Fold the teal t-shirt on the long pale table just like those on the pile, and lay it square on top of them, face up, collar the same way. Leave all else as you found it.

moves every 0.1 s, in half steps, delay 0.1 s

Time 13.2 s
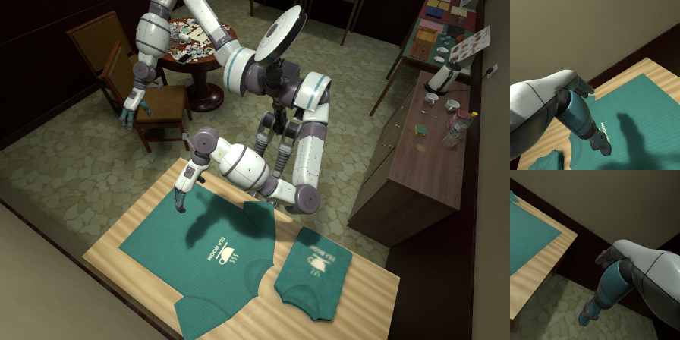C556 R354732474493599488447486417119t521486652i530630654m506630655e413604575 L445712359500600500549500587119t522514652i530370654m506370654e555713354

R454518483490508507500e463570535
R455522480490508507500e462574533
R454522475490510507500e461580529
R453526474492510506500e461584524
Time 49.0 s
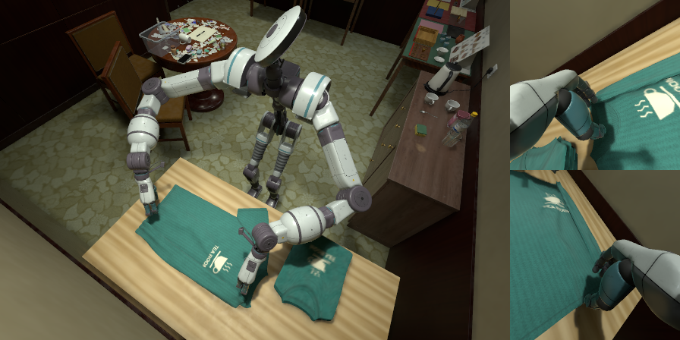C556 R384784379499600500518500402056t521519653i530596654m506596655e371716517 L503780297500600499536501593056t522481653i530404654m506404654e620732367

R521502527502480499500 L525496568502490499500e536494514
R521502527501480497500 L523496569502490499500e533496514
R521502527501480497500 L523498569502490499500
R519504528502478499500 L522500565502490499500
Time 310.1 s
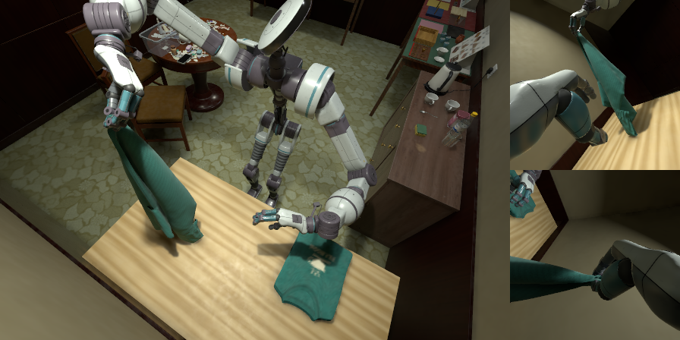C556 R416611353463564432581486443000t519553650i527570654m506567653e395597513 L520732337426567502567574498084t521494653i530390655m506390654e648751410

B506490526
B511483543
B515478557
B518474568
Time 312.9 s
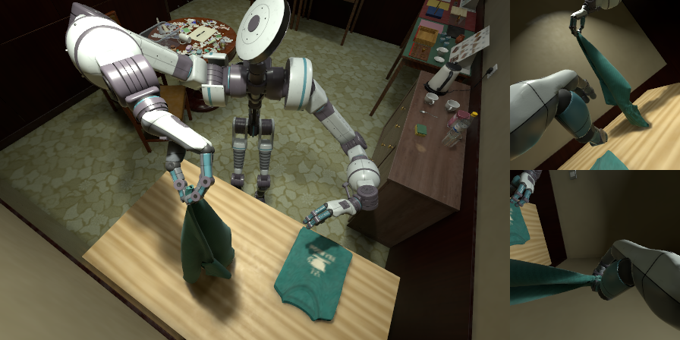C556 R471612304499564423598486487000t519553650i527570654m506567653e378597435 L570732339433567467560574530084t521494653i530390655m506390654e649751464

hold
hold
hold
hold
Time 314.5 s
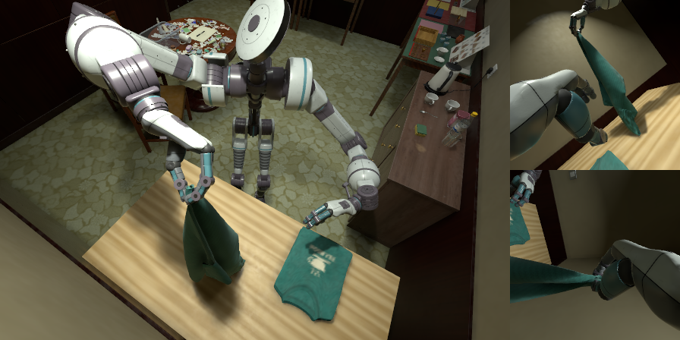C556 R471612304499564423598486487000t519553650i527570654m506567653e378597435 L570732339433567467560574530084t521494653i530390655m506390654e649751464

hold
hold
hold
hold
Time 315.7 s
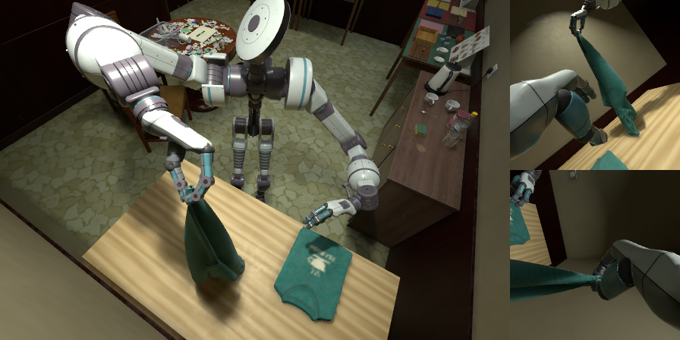C556 R471612304499564423598486487000t519553650i527570654m506567653e378597435 L570732339433567467560574530084t521494653i530390655m506390654e649751464

hold
hold
hold
hold
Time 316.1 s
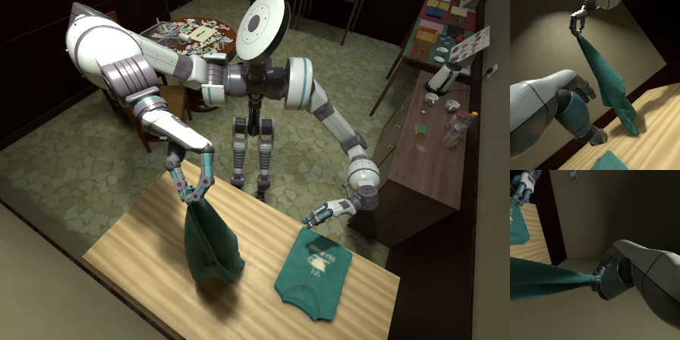C556 R471612304499564423598486487000t519553650i527570654m506567653e378597435 L570732339433567467560574530084t521494653i530390655m506390654e649751464

hold
hold
hold
hold
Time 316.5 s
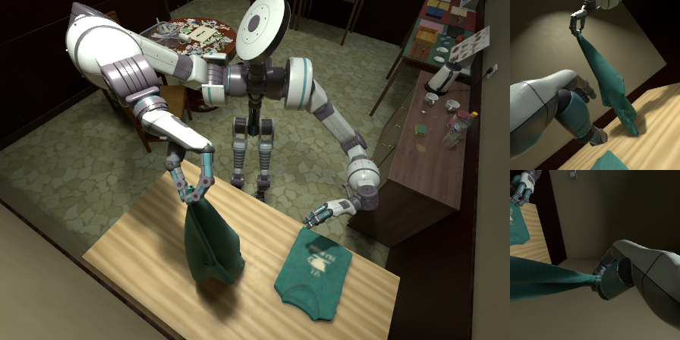C556 R471612304499564423598486487000t519553650i527570654m506567653e378597435 L570732339433567467560574530084t521494653i530390655m506390654e649751464

hold
hold
hold
hold
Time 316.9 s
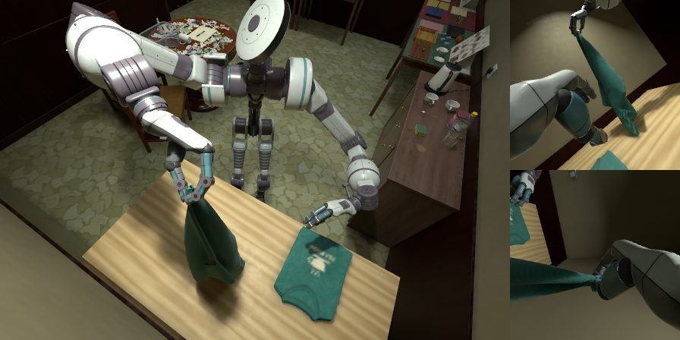C556 R471612304499564423598486487000t519553650i527570654m506567653e378597435 L570732339433567467560574530084t521494653i530390655m506390654e649751464

hold
hold
hold
hold
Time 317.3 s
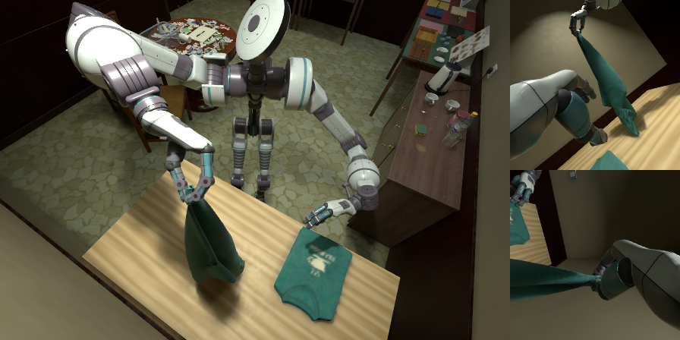C556 R471612304499564423598486487000t519553650i527570654m506567653e378597435 L570732339433567467560574530084t521494653i530390655m506390654e649751464

hold
hold
hold
hold
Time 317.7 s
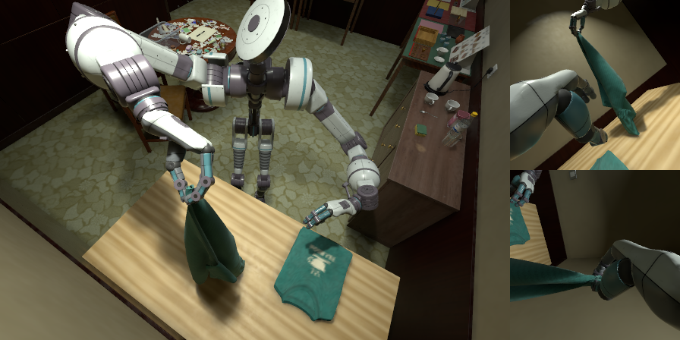C556 R471612304499564423598486487000t519553650i527570654m506567653e378597435 L570732339433567467560574530084t521494653i530390655m506390654e649751464

hold
hold
hold
hold
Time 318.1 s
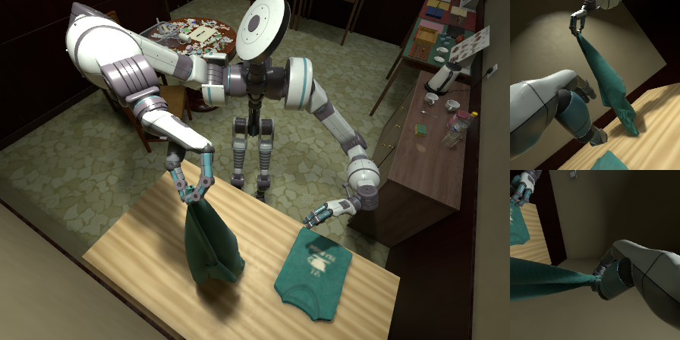C556 R471612304499564423598486487000t519553650i527570654m506567653e378597435 L570732339433567467560574530084t521494653i530390655m506390654e649751464

hold
hold
hold
hold
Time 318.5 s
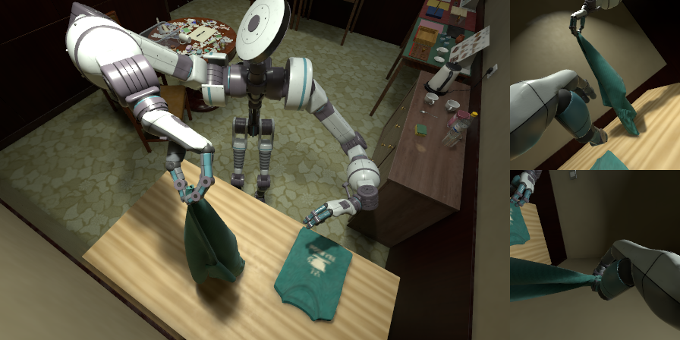C556 R471612304499564423598486487000t519553650i527570654m506567653e378597435 L570732339433567467560574530084t521494653i530390655m506390654e649751464

hold
hold
hold
hold
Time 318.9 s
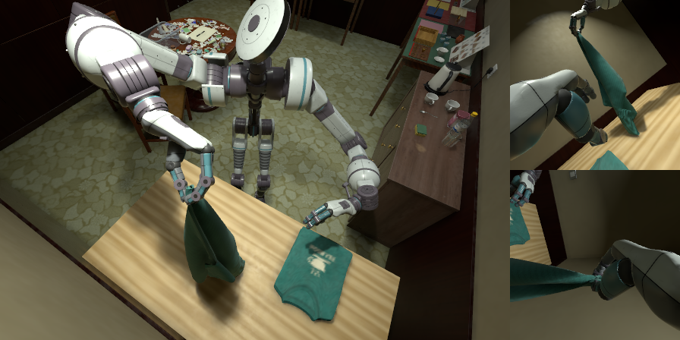C556 R471612304499564423598486487000t519553650i527570654m506567653e378597435 L570732339433567467560574530084t521494653i530390655m506390654e649751464

hold
hold
hold
hold
hold
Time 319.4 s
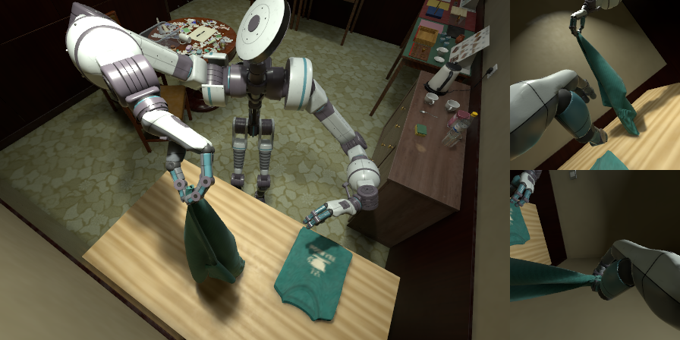C556 R471612304499564423598486487000t519553650i527570654m506567653e378597435 L570732339433567467560574530084t521494653i530390655m506390654e649751464

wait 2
R501500502500498500500 L497500499497502499500t500499500i500501500m500501500
R499498503500496500500e489520488 L497500499494504499500t500498500
R499498503500494500500e483530482 L496502498493506500500t500493500i500504500m500502500
R497498502500492500500e482534481 L495502496490506500500t500498500i500501500m500501500
R497498502500490500500e483532482 L491502497490508500500m500501500
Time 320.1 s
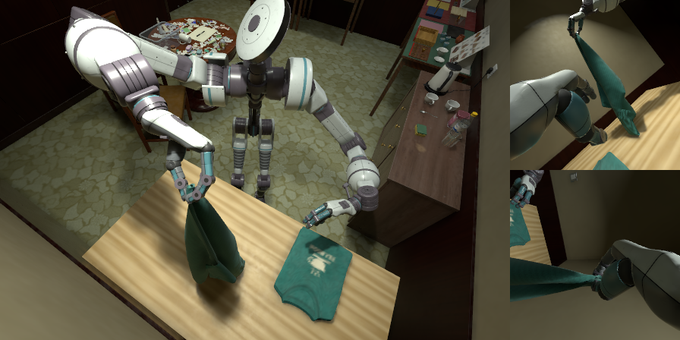C556 R472611304500564423598486489000t519553650i527570654m506567653e376600433 L570732339433566466561575527082t521493653i530391655m506390654e648752463

R498500504500488500500e485534481 L491502497487508499500t500502500
R501498504500488500500e485536479 L491500497486510500500
R499500506500486500500 L491502497484510498500t500501500
R498498504500486500500 L489502495483512500500
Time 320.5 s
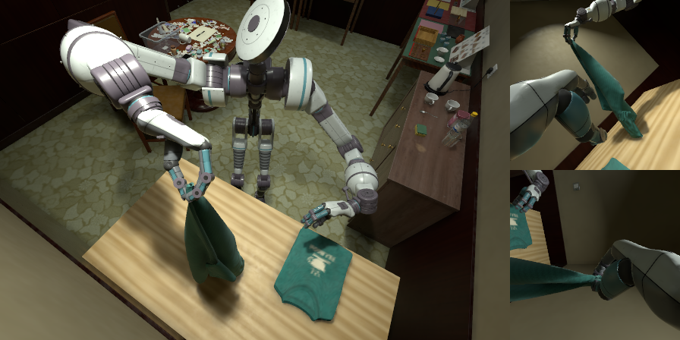C556 R471611305506564423599487497000t519553650i527570654m506567653e373607429 L568732338431563464562577516080t521491653i530392655m506391654e644755461

R498498504502484499500 L488504496482512498500
R499498506502482499500 L487504495480514499500
R499498506500480500500 L487502495479516497500
R497498507500480500500 L486504493477518499500
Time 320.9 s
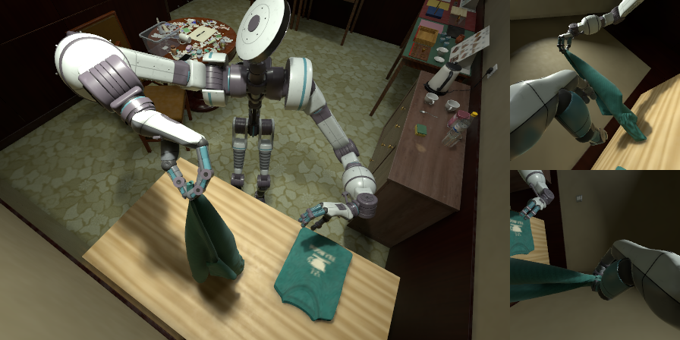C556 R471611306515564424599486508000t519553650i527570654m506567653e371612426 L566732337429559462563577501080t521492653i530392655m506391654e639758457

R497498507500478500500 L484504491474518498500
R497498507500478500500 L483504492472518498500
R497498507500476500500 L481504494472520498500
R498496508503474501500 L480504492472520498500
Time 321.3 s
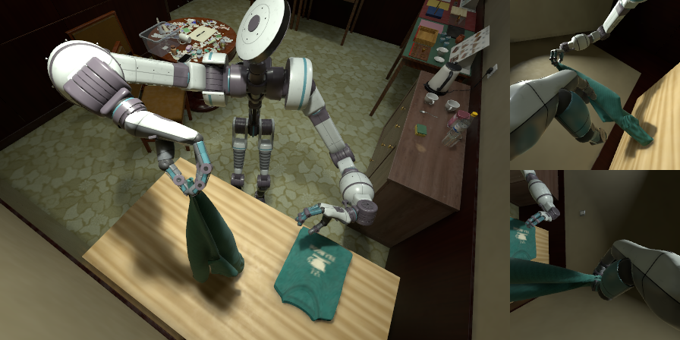C556 R471610307526563427597487522000t519553650i527570654m506567653e370618422 L562733336425553461563575479080t521492653i530392655m506391654e633761450

R498496508503472501500 L482504491469522497500
R500496507500472500500 L480504489469522497500
R499498506500474500500 L480506489469522497500e478494454
R497498507501474502500 L479506490469522497500e480492456
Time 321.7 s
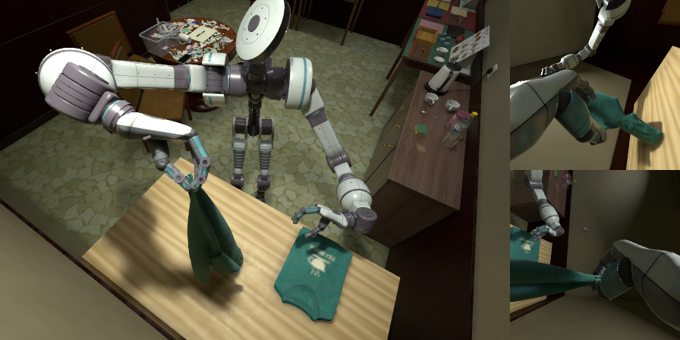C556 R471609309539563433591486540000t519553650i527570654m506567653e372622417 L558733334420545461559567455080t521492653i530392655m506391654e627762442

R498496508501472502500 L480504492467522498500e480492456
R500496507500472500500 L480504492467522498500
R500498507502472499500 L480506489469522497500
R499498506503474501500 L480504489471522496500
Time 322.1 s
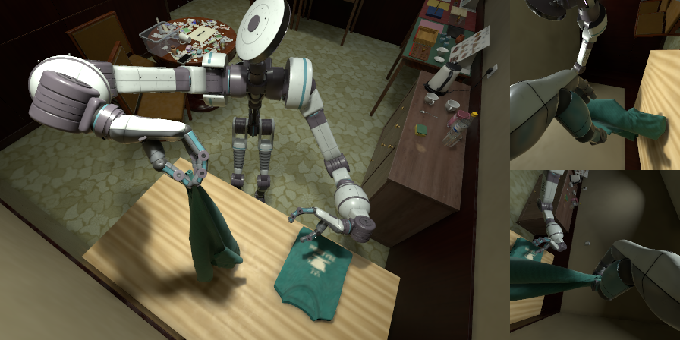C556 R471609311551563441582487556000t519553650i527570654m506567653e375625412 L554734332414538464551553432080t521492653i530392655m506391654e623761434

R500498507501474502500 L480502489471520496500
R501500504501476502500 L482502491472518498500
R502496506501478502500 L484502491473518496500
R501496504501480502500 L486502493475518495500
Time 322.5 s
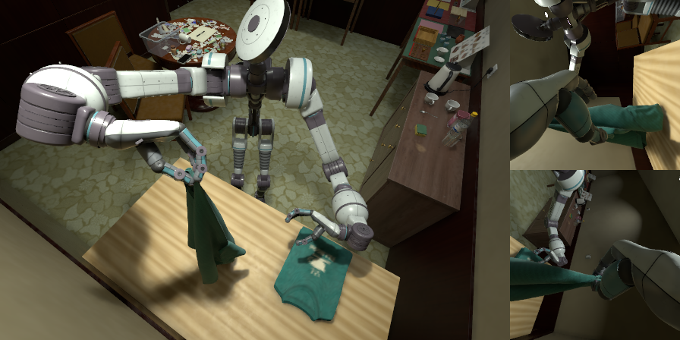C556 R471609313560563452570486570000t519553650i527570654m506567653e379626406 L550734330410532469542536417080t521492653i530392655m506391654e618759425

R501498504500480500500 L486502493478516496500e504474473
R501498504500482500500 L486504493479514497500e517470479
R499498506500484500500 L488502493480514499500e514472478
R502498506501484502500 L489504495482512498500
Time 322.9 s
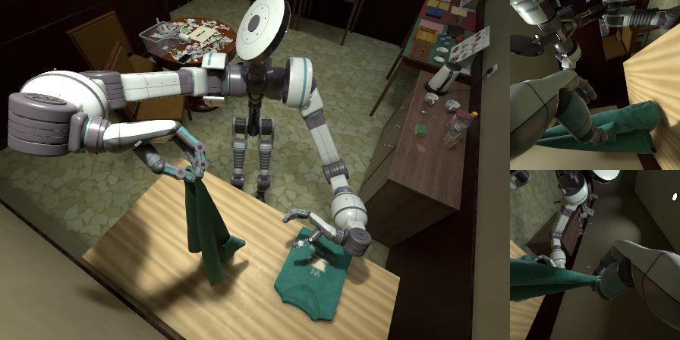C556 R472608314567563460560486579000t519553650i527570654m506567653e384626402 L547735329408529474532521408080t521492653i530392655m506391654e618755420

R499500503501486502500 L489502495484510498500
R499498503501488502500 L491500494486510497500
R499498503500488500500 L492502496487510499500
R502496503500490500500 L492500496487508499500e500488486
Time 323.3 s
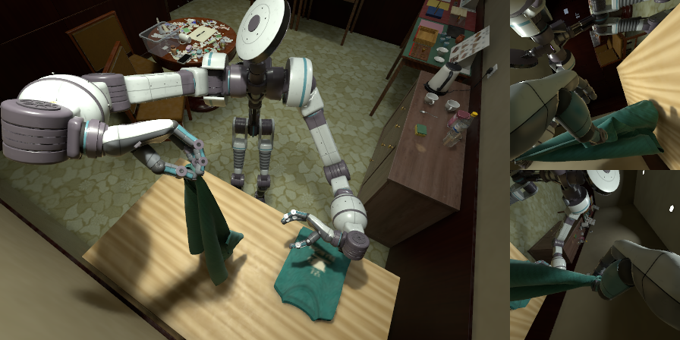C556 R472608315570564467552486584000t519553650i527570654m506567653e388626399 L545735328406527479525510404080t521492653i530392655m506391654e617752416

R501498502500492500500 L493502497489506498500e510484490
R502500503501492502500 L496500498492506498500e516482492
L496500498494504499500e514482493
L497500499496502501500
